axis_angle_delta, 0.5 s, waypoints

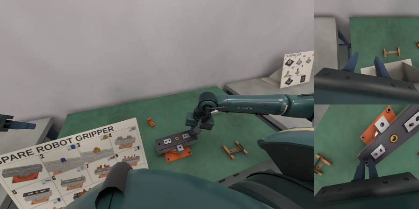R 333 -288 953, 0 1 -100, 52 86 0, 12. L 467 376 1104, 47 -15 -87, -30 -95 1, 48. Base. Head -17 43. Camera 109 -24 1421, 70 -22 -68, -29 -96 0

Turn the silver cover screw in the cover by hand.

right position: 0.0 0.0 0.0; rotation: 0.00 0.00 -1.00 63.9; gripper: 0.0
left position: 0.0 0.0 0.0
